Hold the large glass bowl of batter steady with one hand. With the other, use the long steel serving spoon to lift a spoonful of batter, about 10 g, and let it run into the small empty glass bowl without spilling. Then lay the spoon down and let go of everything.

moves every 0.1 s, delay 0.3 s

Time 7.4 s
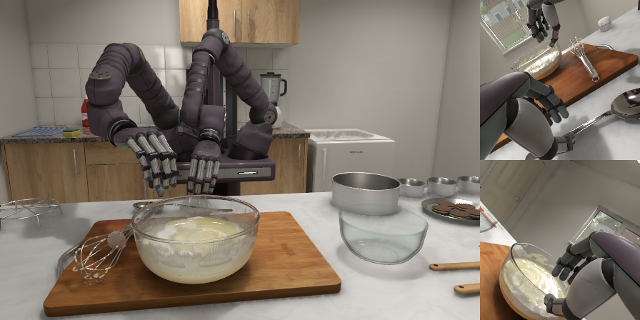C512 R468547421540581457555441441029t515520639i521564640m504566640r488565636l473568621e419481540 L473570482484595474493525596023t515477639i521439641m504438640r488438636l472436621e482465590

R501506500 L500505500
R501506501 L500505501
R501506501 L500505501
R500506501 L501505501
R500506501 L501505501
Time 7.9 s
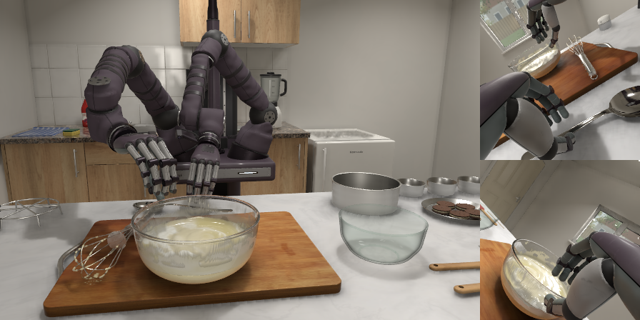C512 R468550420540581457555441441029t515520639i521565641m504564640r488565636l473568621e419483539 L473573481484595474493525596023t515477639i521439641m504438640r488438636l472436621e481466589

R500506501 L501505501
R501506502 L501505501
R501506502 L501504501
R501506502 L501504501
R501506501 L501505502
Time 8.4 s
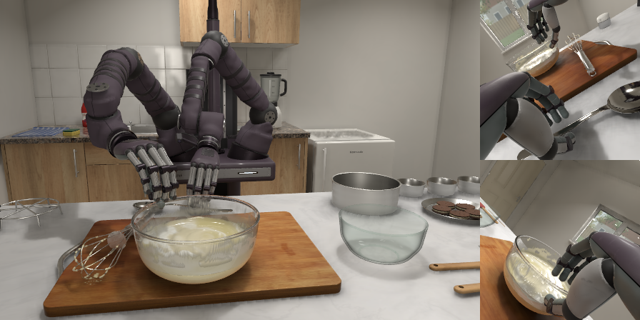C512 R468553420540581457555441441029t515520639i521565641m504564640r488565636l473568621e418485538 L473575481484595474493525596023t515477639i521439641m504438640r488438636l472436621e481467587

R501505501 L501504502
hold
L501500501
R501498501 L501499501
hold
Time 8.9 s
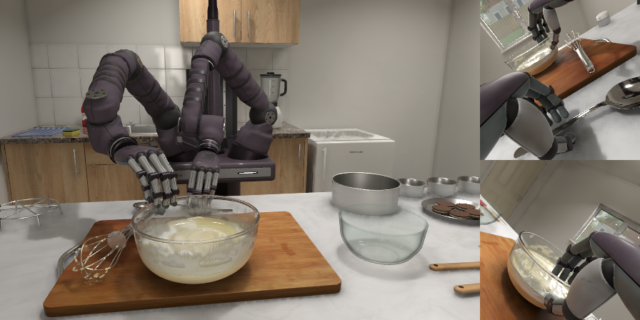C512 R468556420540581457555441441029t515520639i521565641m504564640r488565636l473568621e417486537 L473577481484595474493525596023t515477639i521439641m504438640r488438636l472436621e481468585

hold
Lt499501500
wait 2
R501500501t500504501i500494500m500495501r500495500l500495500 L501499499
R501501500 L501499498499500499500t500496500i500505500m500505500r500505500l500505500
R501502500t500504500i500494500m500495500r500495500l500495500 L501500496
R501502500t500505500i500494500m500494500r500495500l500495500 L501500495t500496500i500505500m500505500r500505500l500505500
Rt500505500i500494500m500494500r500495500l500495500 L501499495t500496500i500505500m500505500r500505500l500505500
Ri500494500m500494500r500499500l500495500 L501499496i500505500m500505500r500505500l500505500
